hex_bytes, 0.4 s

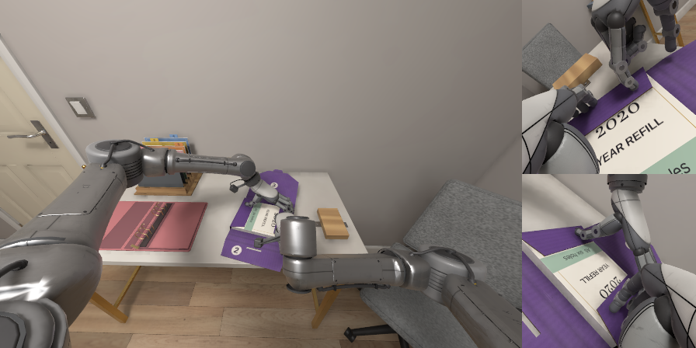R 64 521 354, 0 100 7, 1 -7 100, 46, tips 12 8 133, 16 94 134, 7 47 80, -11 43 71. L 24 541 488, -1 100 0, -96 -1 27, 104, tips 6 40 114, 25 -142 112, 6 -143 112, -11 -143 108. Base. Camera 553, 0 58 82, 100 0 0

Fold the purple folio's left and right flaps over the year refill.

8318088038008008008E5800800800800800800800800800800800800800800800800800800000800800800800800800800800800800800800800800800
